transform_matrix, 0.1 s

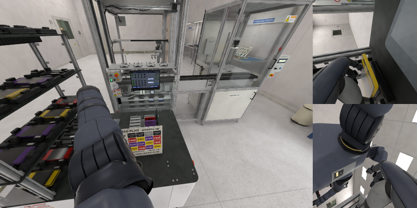R 226 -143 354, -14 98 -15, -59 4 80, 70, tips 15 -12 123, 15 101 125, 6 43 74, -10 40 66, -21 39 60. L -17 909 52, -75 28 -60, -35 -94 0, 45, tips 15 -8 124, 15 -92 126, 7 -45 63, -10 -43 56, -22 -42 51. Base. Head 57 34. Camera 97 75 643, 45 69 -57, 84 -54 0
right matrix: -0.793 -0.594 -0.137 0.226 -0.201 0.042 0.979 -0.143 -0.576 0.803 -0.152 0.354; gripper: 0.070; thumb: 0.015 -0.012 0.123; index: 0.015 0.101 0.125; middle: 0.006 0.043 0.074; ring: -0.010 0.040 0.066; little: -0.021 0.039 0.060
left matrix: 0.566 -0.349 -0.746 -0.017 -0.211 -0.937 0.278 0.909 -0.797 0.000 -0.604 0.052; gripper: 0.045; thumb: 0.015 -0.008 0.124; index: 0.015 -0.092 0.126; middle: 0.007 -0.045 0.063; ring: -0.010 -0.043 0.056; little: -0.022 -0.042 0.051
base: 0.000 0.000 0.000
head: 1.001 0.601

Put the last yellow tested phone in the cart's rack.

right matrix: -0.793 -0.593 -0.138 0.227 -0.201 0.041 0.979 -0.143 -0.575 0.804 -0.151 0.354; thumb: 0.015 -0.013 0.124; index: 0.015 0.106 0.123
left matrix: 0.566 -0.353 -0.745 -0.054 -0.212 -0.936 0.282 0.927 -0.797 -0.002 -0.604 0.052; gripper: 0.031; thumb: 0.016 -0.034 0.121; index: 0.016 -0.065 0.125; ring: -0.010 -0.042 0.056
